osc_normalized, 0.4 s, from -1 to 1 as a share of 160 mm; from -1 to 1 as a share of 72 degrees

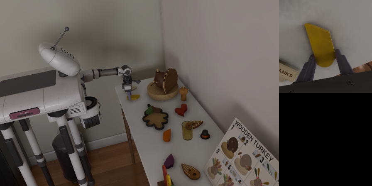R 545 435 23, -2 0 -100, -26 -97 1, 44. Base. Camera 324 -1350 1144, 14 84 -52, 96 -24 -12

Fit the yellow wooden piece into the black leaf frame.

[0.014, -0.065, 0.215, -0.004, -0.006, -0.237, 0.39, 0.000, 0.000, 0.000]
